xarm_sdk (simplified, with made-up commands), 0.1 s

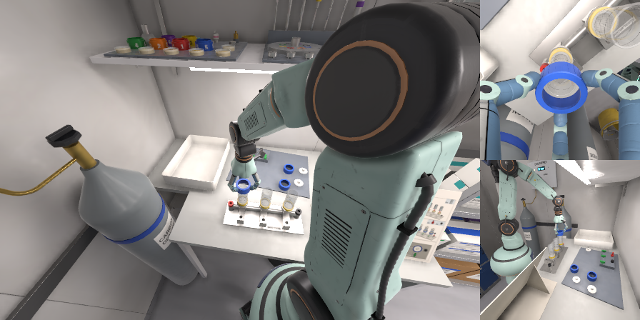R 379 -30 213, 1 0 -100, -94 35 -1, 51, tips 0 -33 146, 31 18 146, -28 17 145. Base. Camera 41 170 724, 63 -35 -69, -48 -87 0
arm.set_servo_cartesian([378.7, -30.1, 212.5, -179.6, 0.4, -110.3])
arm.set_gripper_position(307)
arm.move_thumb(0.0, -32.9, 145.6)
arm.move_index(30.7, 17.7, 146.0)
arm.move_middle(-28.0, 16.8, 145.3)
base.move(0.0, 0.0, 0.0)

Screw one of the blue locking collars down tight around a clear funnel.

arm.set_servo_cartesian([379.0, -30.2, 196.2, -179.6, 0.5, -110.3])
arm.set_gripper_position(221)
arm.move_thumb(0.0, -1.2, 130.0)
arm.move_index(-8.2, -7.6, 120.5)
arm.move_middle(9.5, -4.3, 121.0)
base.move(0.1, 0.0, 0.0)
